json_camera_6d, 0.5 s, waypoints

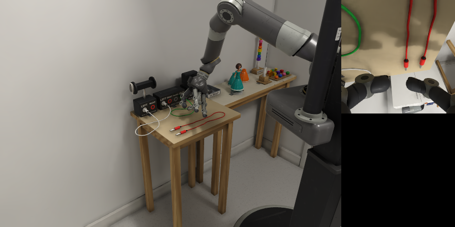R 80 -26 1361, -45 89 2, 47 25 -84, 24, tips 0 -25 158, 30 121 160, 0 23 160, -30 125 157. Camera 703, -4 -88 -47
{"arm": {"position": [0.080, -0.026, 1.361], "rotation": [0.760, 0.370, 0.535, 0.472, 0.252, -0.845], "gripper": 0.024, "thumb": [0.000, -0.025, 0.158], "index": [0.030, 0.121, 0.160], "middle": [0.000, 0.023, 0.160], "ring": [-0.030, 0.125, 0.157]}}

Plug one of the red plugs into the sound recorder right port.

{"arm": {"position": [0.068, 0.013, 1.341], "rotation": [0.716, 0.347, 0.606, 0.559, 0.235, -0.795], "gripper": 0.024, "thumb": [0.000, -0.025, 0.157], "index": [0.030, 0.125, 0.156], "middle": [0.000, 0.022, 0.160], "ring": [-0.030, 0.124, 0.158]}}
